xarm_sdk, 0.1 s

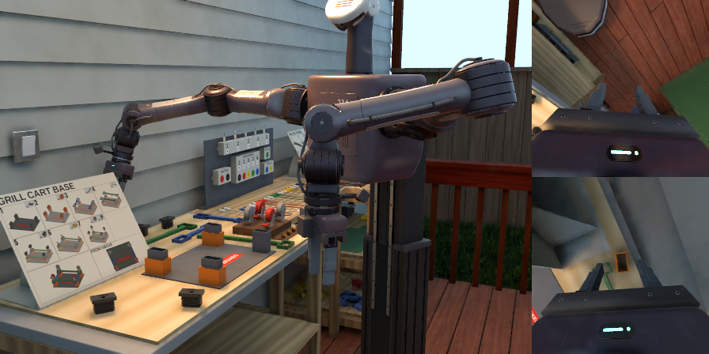R 496 -679 173, 33 6 -94, 16 -99 0, 62. L 438 303 196, 0 0 -100, 25 97 0, 52. Base. Camera 1105 1072 564, -56 -81 -18, -82 57 0
right.set_servo_cartesian([496.0, -679.2, 173.3, -179.8, -19.5, 9.0])
right.set_gripper_position(482)
left.set_servo_cartesian([438.0, 302.6, 195.9, 180.0, 0.1, 165.2])
left.set_gripper_position(405)
base.move(0.0, 0.0, 0.0)

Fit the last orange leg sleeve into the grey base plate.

right.set_servo_cartesian([496.1, -678.6, 123.8, -179.8, -19.8, 9.0])
left.set_servo_cartesian([438.3, 302.4, 196.0, 180.0, 0.1, 165.2])
base.move(-0.1, 0.0, 0.0)
